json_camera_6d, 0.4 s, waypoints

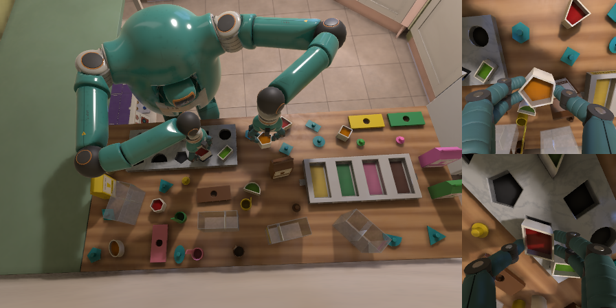R -114 -9 992, 6 35 94, 54 -80 26, 36, tips 0 -27 145, 12 26 147, -12 26 147. L 119 -57 892, 7 35 93, 99 7 -9, 38, tips 0 27 145, 12 -26 146, -12 -28 147. Base. Camera 1841, -6 -35 -93
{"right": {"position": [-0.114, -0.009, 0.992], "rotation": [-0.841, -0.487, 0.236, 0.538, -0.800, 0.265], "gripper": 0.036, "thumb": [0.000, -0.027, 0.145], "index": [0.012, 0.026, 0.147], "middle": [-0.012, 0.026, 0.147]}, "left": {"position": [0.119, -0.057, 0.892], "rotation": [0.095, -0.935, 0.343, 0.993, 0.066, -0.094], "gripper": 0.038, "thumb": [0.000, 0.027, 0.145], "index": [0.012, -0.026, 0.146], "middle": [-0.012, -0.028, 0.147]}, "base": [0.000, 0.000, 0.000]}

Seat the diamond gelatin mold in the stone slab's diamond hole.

{"right": {"position": [-0.112, -0.004, 1.009], "rotation": [-0.841, -0.486, 0.236, 0.537, -0.801, 0.265], "gripper": 0.021, "thumb": [0.000, -0.013, 0.141], "index": [0.012, 0.014, 0.144], "middle": [-0.012, 0.015, 0.144]}, "left": {"position": [0.119, -0.057, 0.892], "rotation": [0.095, -0.935, 0.343, 0.993, 0.066, -0.094], "gripper": 0.023, "thumb": [0.000, 0.012, 0.140], "index": [0.012, -0.015, 0.144], "middle": [-0.012, -0.016, 0.144]}, "base": [0.000, 0.000, 0.000]}
